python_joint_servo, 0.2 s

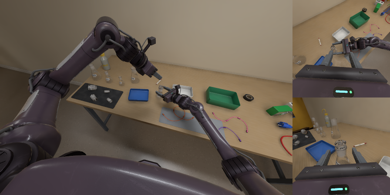R joints 27 20 -36 79 -27 -3 -151, 648 19 85, 61 75 -26, 77 -64 0, 70. L joints 76 42 -52 108 -79 -10 -81, 549 57 301, 43 -51 -75, -76 -65 0, 53. Torso joints 717. Camera 131 18 622, 61 14 -78, 22 -98 0
right.servo_j([0.471, 0.355, -0.623, 1.373, -0.478, -0.045, -2.644])
right.gripper.move(0.070)
left.servo_j([1.323, 0.732, -0.899, 1.882, -1.386, -0.175, -1.419])
left.gripper.move(0.053)
torso.move(0.717)

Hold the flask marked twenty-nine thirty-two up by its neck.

right.servo_j([0.499, 0.321, -0.641, 1.321, -0.465, -0.041, -2.657])
